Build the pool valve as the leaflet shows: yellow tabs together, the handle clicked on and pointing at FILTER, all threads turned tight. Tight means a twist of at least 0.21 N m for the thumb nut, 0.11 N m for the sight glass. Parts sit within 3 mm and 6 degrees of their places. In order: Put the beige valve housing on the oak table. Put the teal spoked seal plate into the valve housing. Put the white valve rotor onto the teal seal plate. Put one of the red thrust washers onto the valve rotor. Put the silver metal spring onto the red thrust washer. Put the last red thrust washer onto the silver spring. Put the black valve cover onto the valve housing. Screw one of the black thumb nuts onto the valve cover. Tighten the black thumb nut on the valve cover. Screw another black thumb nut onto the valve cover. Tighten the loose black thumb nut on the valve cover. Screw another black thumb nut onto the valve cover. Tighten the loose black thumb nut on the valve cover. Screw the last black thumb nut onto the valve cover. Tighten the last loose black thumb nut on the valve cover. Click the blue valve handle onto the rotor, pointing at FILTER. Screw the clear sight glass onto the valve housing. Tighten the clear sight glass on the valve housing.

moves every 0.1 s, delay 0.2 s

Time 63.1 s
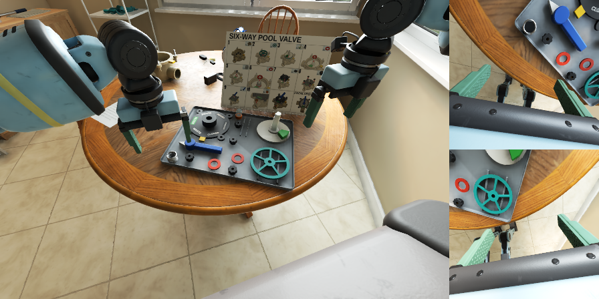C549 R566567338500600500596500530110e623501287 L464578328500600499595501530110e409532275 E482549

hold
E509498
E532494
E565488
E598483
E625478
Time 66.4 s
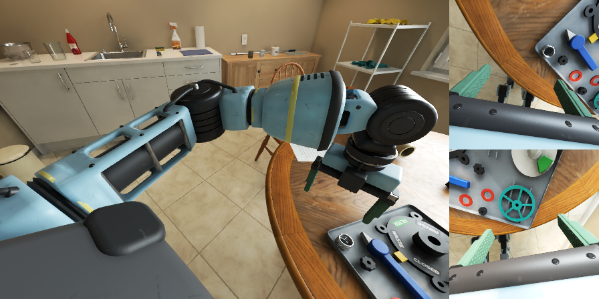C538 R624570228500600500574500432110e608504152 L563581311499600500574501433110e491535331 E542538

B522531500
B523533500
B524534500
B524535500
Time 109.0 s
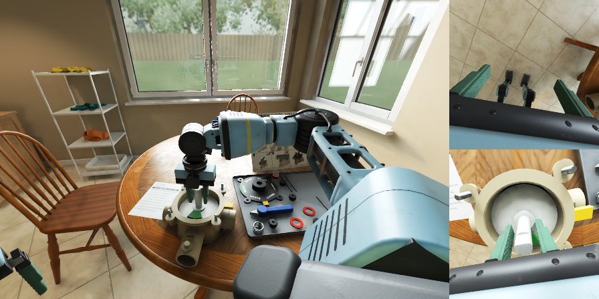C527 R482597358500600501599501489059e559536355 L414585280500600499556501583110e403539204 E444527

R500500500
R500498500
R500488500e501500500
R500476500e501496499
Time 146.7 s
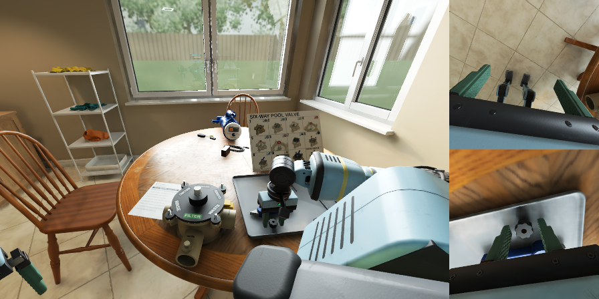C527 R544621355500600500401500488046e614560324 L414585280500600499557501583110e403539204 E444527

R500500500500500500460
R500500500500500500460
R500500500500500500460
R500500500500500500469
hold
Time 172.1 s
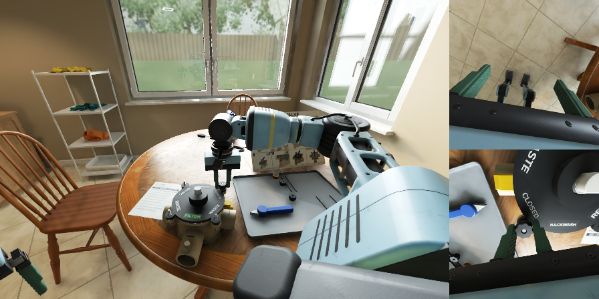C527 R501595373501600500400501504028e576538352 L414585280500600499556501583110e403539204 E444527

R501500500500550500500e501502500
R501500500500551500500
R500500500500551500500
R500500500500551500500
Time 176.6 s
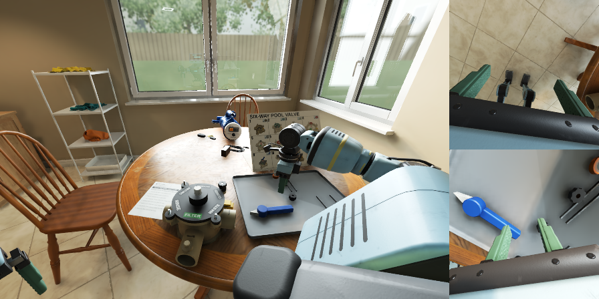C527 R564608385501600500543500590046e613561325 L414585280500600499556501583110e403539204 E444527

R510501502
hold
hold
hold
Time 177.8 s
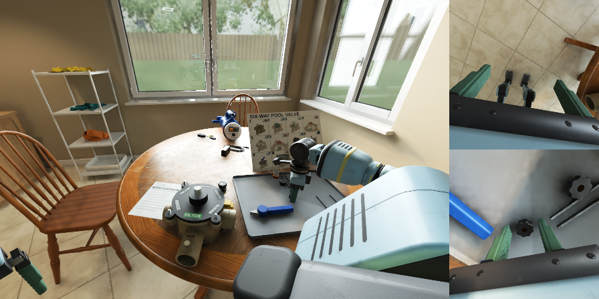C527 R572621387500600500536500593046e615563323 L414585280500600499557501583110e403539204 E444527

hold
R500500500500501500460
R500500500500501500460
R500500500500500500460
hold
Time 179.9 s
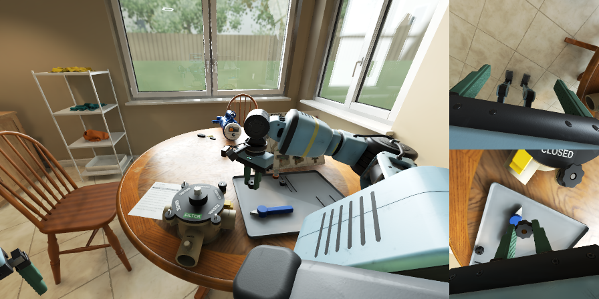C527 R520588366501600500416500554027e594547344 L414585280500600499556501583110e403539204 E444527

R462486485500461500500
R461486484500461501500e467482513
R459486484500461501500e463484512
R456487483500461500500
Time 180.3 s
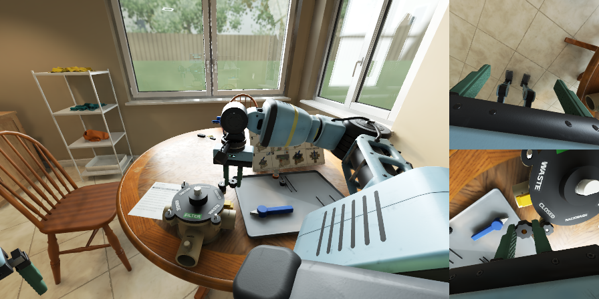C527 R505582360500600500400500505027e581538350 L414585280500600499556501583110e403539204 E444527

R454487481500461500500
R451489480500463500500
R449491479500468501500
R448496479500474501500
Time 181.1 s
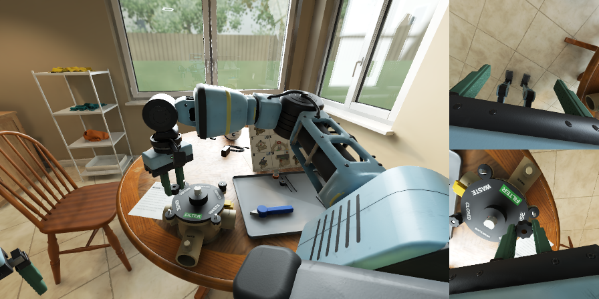C527 R465579344501600500433501425027e542525354 L414585280500600499556501583110e404539205 E444527

R499505500500500501500
hold
R500500500
R500501500
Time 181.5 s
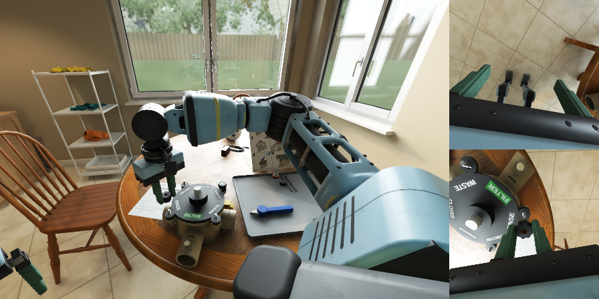C527 R463581344500600500434500425027e540526354 L414585280500600499557501583110e403539204 E444527

R500510499
R501519499
R501520499
R501515499
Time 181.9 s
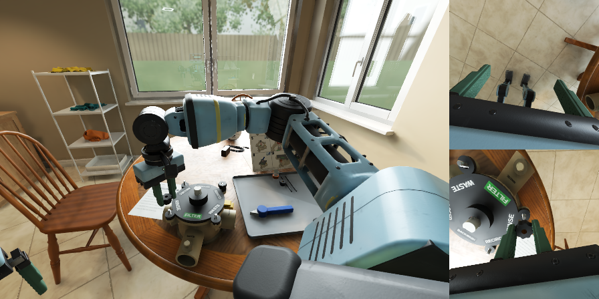C527 R464587343500600500434500425027e540527354 L414585280500600499556501583110e403539204 E444527

R501512499
R500510500
R500510500
R500510500500504499500
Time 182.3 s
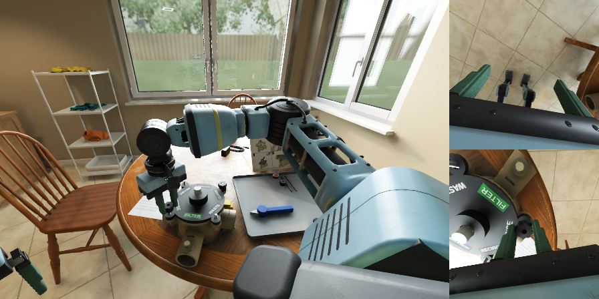C527 R464592343500600500434500425027e540529354 L414585280500600499556501583110e403539204 E444527

R500506500500522499500e500505501
R500502500499541500500
R500501500500550500500
R500501500500552500500
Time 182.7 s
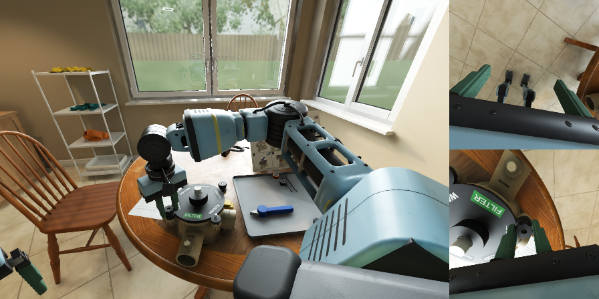C527 R464594343500600500409500458027e539530354 L414585280500600499556501583110e403539204 E444527

R500501500500552500500e501499500
R500501500500552500500
R500501500500552500500
R500501500500551500500
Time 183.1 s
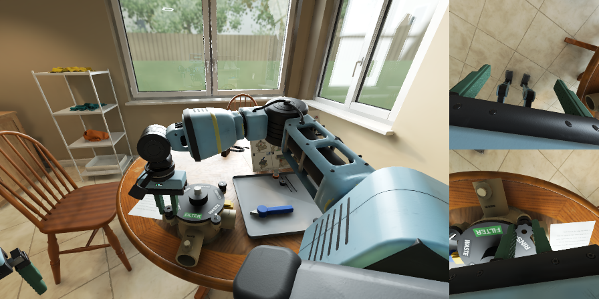C527 R463594343500600500406500533027e539529354 L414585280500600499556501583110e403539204 E444527

R500501500500552500500e501499500
R500501500500552500500
R500501500500552500500
R500501500500552500500
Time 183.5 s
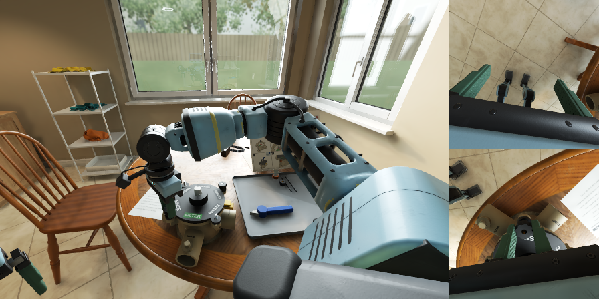C527 R463594343501600500456500590027e539528354 L414585280500600499556501583110e403539204 E444527

R500501500500552500500
R500501500500552500500e501499500
R500501500500552500500
R500501500500552500500
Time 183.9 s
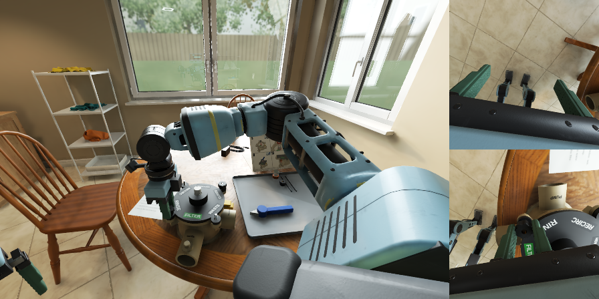C527 R463594343501600500522500598027e538526353 L414585280500600499556501583110e403539204 E444527

R500501500500552500500
R500501500500552500500e501496499
R500501500500552500500
R500501500500552500500
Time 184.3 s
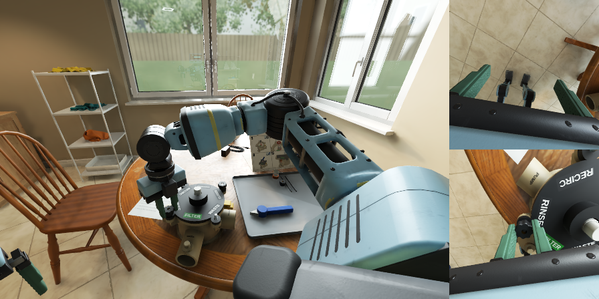C527 R463594343501600500584500554027e538524353 L414585280500600499556501583110e403539205 E444527

R500501500500552500500e501499500
R501501500500552500500
R501501500500552500500
R501501500500552500500
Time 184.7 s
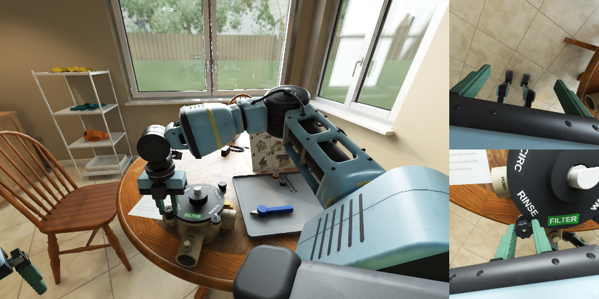C527 R463594343500600500596499471027e538522352 L414585280500600499556501583110e403539204 E444527

R500501500500552500500
R500501500500548500500e499495498
R500501500500531500500
hold
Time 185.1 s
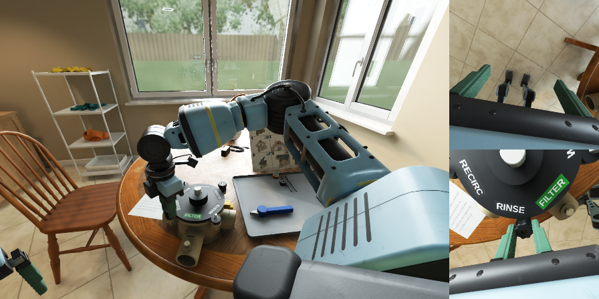C527 R464594343500600500553500415027e538519351 L414585280500600499556501583110e403539205 E444527

hold
hold
R500501500500500500510
hold
R500500500
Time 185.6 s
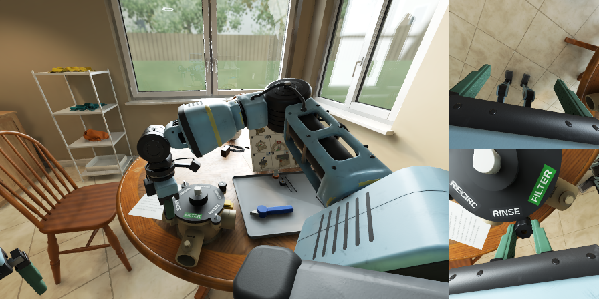C527 R464594343500600500549500413027e538519351 L414585280500600499556501583110e403539204 E444527

hold
R500499500500488500500
R500500500500467500500
R500500500500452500500e502508503
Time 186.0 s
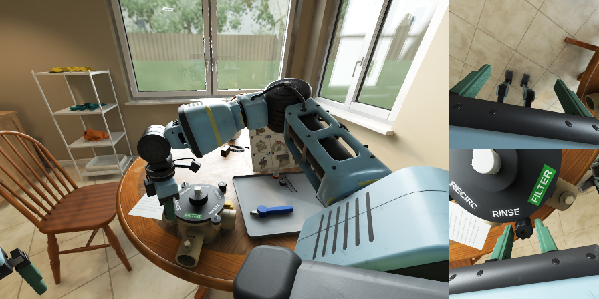C527 R464594343500600500550500414037e538519351 L414585280500600499556501583110e403539204 E444527

R500500500500448500500
R500500500500448500500
R500500500500448500500
R500500500500447500500
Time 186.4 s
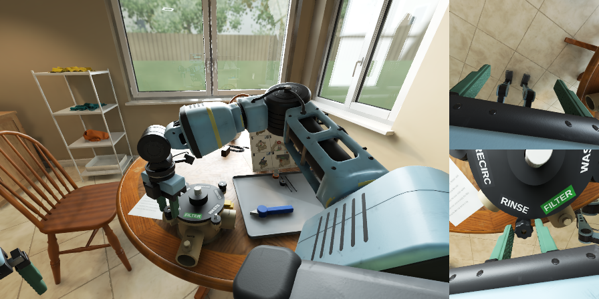C527 R464594343500600500597500475037e538522352 L414585280500600499556501583110e403539204 E444527

R500500500500447500500e501506502
R500500500500447500500
R500500500500448500500
R500500500500448500500e502506502
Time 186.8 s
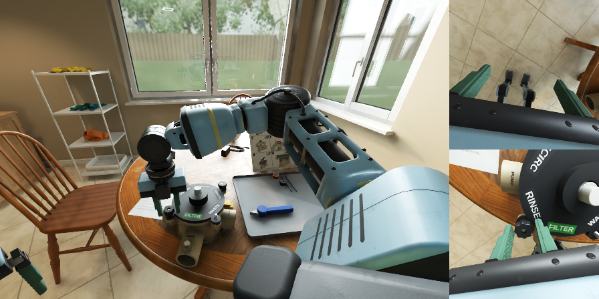C527 R464594343500600500591500542037e539524353 L414585280500600499556501583110e403539204 E444527

R500500500500447500500
R500500500500447500500
R500500500500448500500
R500500500500448500500e502507502
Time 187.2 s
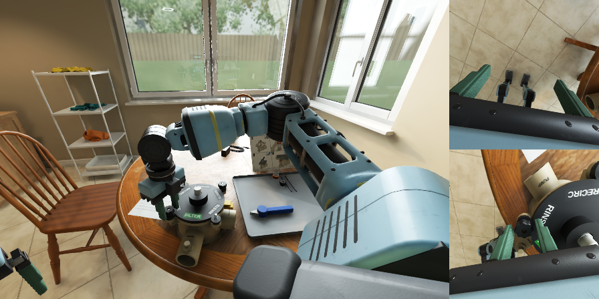C527 R464594343500600500534500594037e539526353 L414585280500600499556501583110e403539204 E444527

R500500500500447500500
R500500501500447500500
R500499500501448500500
R500500500501448500500e501504501
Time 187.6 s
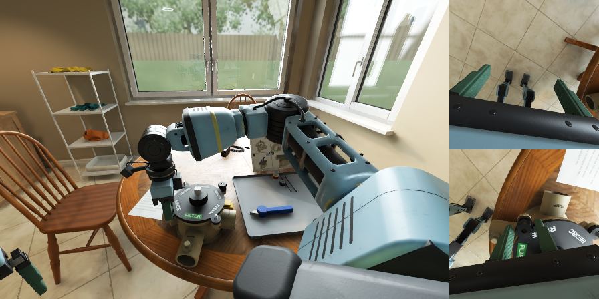C527 R464594343500600499458501591037e539527354 L414585280500600499556501583110e403539204 E444527

R500500500500447500500
R500500500500448500500
R500500500500448500500
R500500500500447500500e500505501
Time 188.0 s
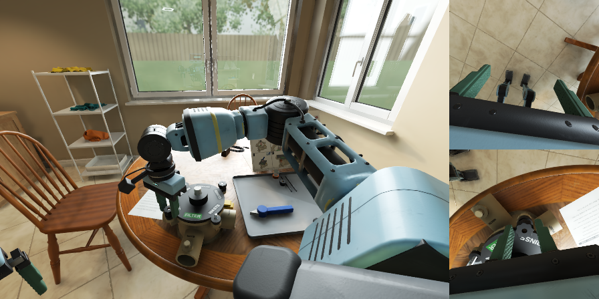C527 R464594343501600500406501535037e539528354 L414585280500600499556501583110e403539204 E444527

R500500500500447500500
R500500500500448500500
R500500500500448500500e501504501
R500500500500447500500
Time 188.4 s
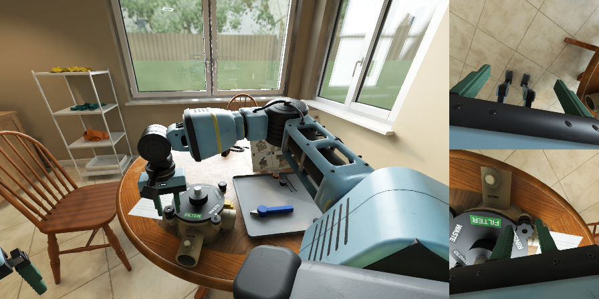C527 R464594343500600500414500450037e539530354 L414585280500600499556501583110e403539204 E444527

R500500500500447500500
R500500500500459500500
R500500500500480500500
hold
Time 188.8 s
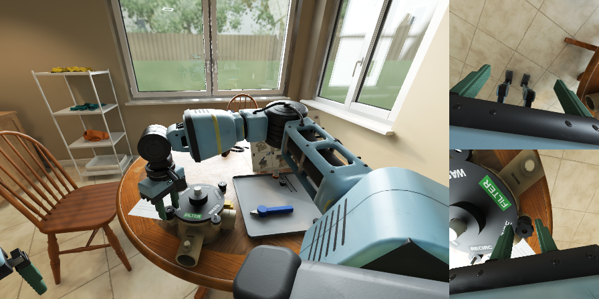C527 R464594343501600500469500405037e539531354 L414585280500600499556501583110e403539204 E444527

hold
R500500500500501500463
hold
hold
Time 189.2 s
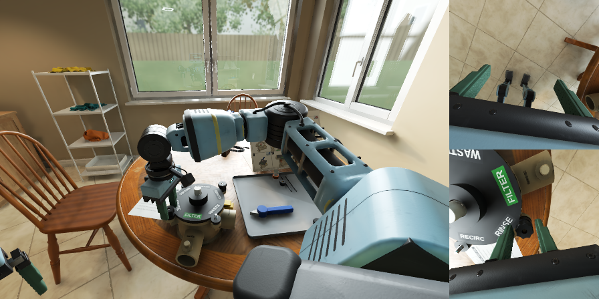C527 R464594343501600500473500404035e539531354 L414585280500600499556501583110e403539204 E444527

hold
R500500500500503500500
R500500500500522500500e499501500
R500500500500542500500
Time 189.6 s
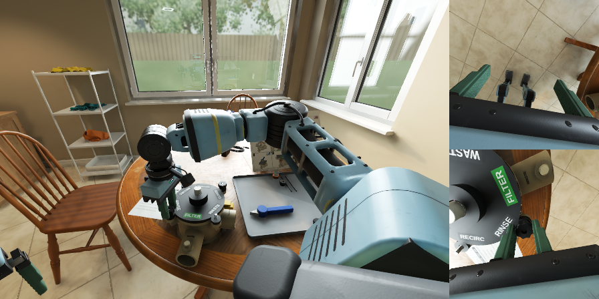C527 R464594343501600500472500404028e539531354 L414585280500600499556501583110e403539204 E444527

R500500500500551500500e500500500
R500500500500553500500
R500500501500553500500
R500500501500553500500e501498500
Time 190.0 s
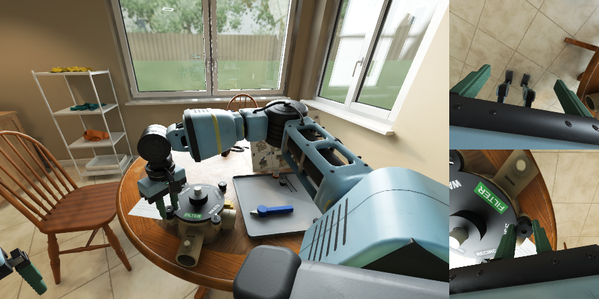C527 R464594343500600500416500445028e539530354 L414585280500600499556501583110e403539204 E444527

R500500501500553500500
R500500501500553500500
R500500501500553500500
R501500501500553500500e499497499
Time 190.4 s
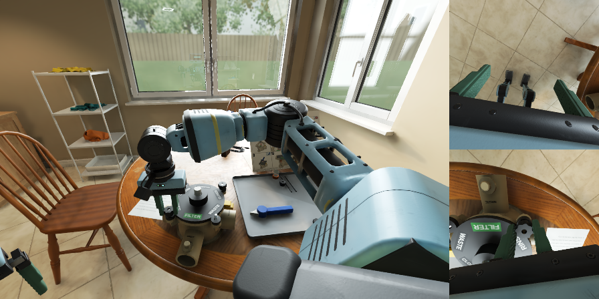C527 R463594343500600500401500511028e539529354 L414586280500600499557501583110e403539205 E444527

R501500501500554500500
R501500501500553500500e501500500
R501500501500553500500
R501500500500553500500
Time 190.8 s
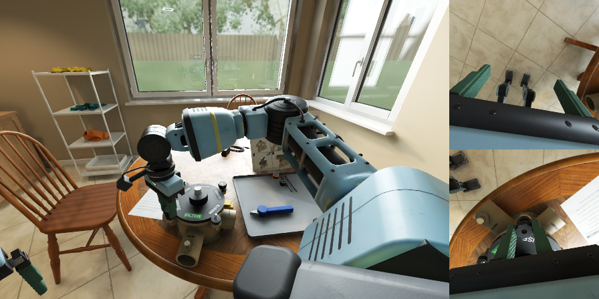C527 R463594343500600500446500584028e539528354 L414585280500600499556501583110e403539204 E444527

R501500500500553500500
R501500500500553500500e500496499
R501500500500553500500
R501500500500553500500
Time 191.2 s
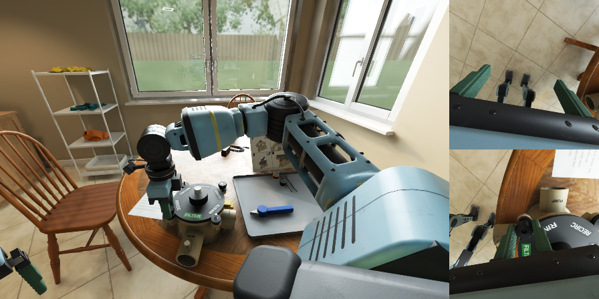C527 R463594343500600500512500599028e539525353 L414585280500600499556501583110e403539204 E444527

R501500500500553500500e500496499
R501500500500554500500
R501500499500553500500
R501500499500553500500e500496499
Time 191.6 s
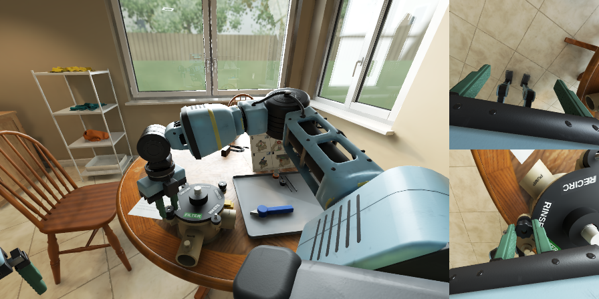C527 R463594343500600500585500552028e538523353 L414585280500600499556501583110e403539204 E444527

R501500499500553500500
R501500499500553500500
R500500499500553500500e500497499
R500500499500553500500
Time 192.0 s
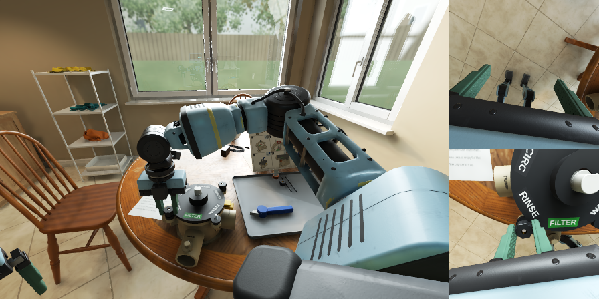C527 R464594343501600500597499477028e538521352 L414585280500600499556501583110e403539204 E444527

R500500499500553500500
R500500499500549500500
R500500499500531500500
hold
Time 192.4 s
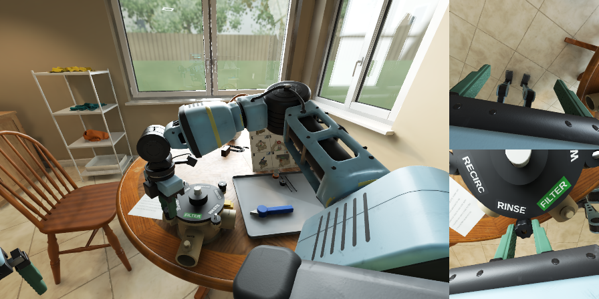C527 R464594343501600500554500416028e537519351 L414585280500600499556501583110e403539204 E444527

hold
hold
R500500500500500500510
R500500500500500500509
